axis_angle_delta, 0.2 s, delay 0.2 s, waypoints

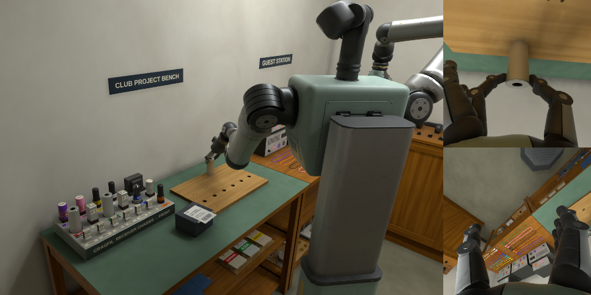R 416 -340 500, 0 0 -100, 0 100 0, 126, tips 0 -75 145, 23 74 147, 0 74 147, -23 74 147. L 737 304 107, 38 32 -87, -66 75 -1, 33, tips 0 27 144, 23 -98 133, 0 -24 145, -23 -96 135. Base. Camera -843 501 845, 91 -14 -38, -14 -99 4

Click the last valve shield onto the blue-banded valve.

right position: 0.0 0.0 0.0; rotation: -0.53 -0.84 -0.04 0.1
left position: 0.1 0.0 0.3; gripper: 1.8; thumb: 0.0 -3.9 -2.1; index: 0.0 0.6 0.5; middle: 0.0 5.3 -3.7; ring: 0.0 0.5 0.3
base: 0.0 0.0 0.0
